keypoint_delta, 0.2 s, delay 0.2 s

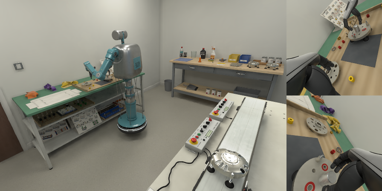R -597 635 2290, 0 100 0, -99 0 12, 46, tips 15 17 125, 23 77 125, 6 77 125. L -742 570 1982, 0 100 0, 31 0 -95, 96, tips 15 12 123, 21 -106 124, 4 -106 125. Base. Camera 739, -2 41 91, 100 4 0

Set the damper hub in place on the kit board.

R500514500495499500504499499t500502500i500499500m500499500 L500500500
